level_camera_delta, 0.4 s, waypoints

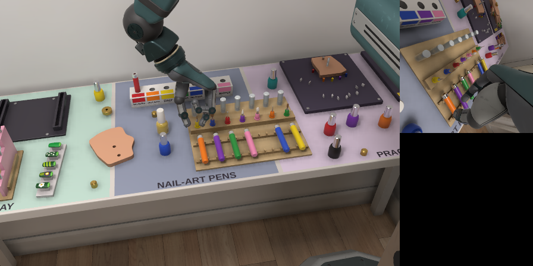R -38 592 672, -9 92 -39, 96 19 23, 8, tips 15 31 124, 15 63 125, 6 44 74. Base. Camera 674, -3 68 73, 100 5 0

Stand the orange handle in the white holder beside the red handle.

R511528484502510473499t500501500i500500500m500500500 B500500500
